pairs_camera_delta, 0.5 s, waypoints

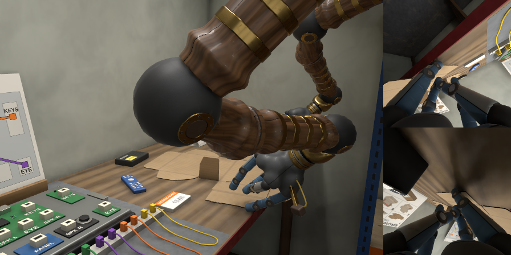R 352 57 1369, -73 66 19, -18 8 -98, 0, tips 0 29 159, 31 -3 190, -1 38 190, -32 4 190. L 139 172 852, -55 56 62, -54 32 -78, 0, tips 0 -25 162, 32 2 190, -1 -34 190, -32 -4 189. Base. Camera 401, 1 -98 -22

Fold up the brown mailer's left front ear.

R: position x=-2 y=-15 z=-7 rotation rx=-3.7 ry=-0.5 rz=+1.6 thumb thumb_x=+0 thumb_y=+2 thumb_z=-1 index index_x=+3 index_y=+14 index_z=+0 middle middle_x=+0 middle_y=-2 middle_z=+0 | L: position x=+2 y=-16 z=+0 rotation rx=+3.3 ry=+0.3 rz=-1.4 thumb thumb_x=+0 thumb_y=-1 thumb_z=-1 index index_x=+3 index_y=-13 index_z=-1 middle middle_x=+0 middle_y=+1 middle_z=+0 ring ring_x=+0 ring_y=+0 ring_z=+0 | base forward=+0 left=+0 turn_left=-0.1
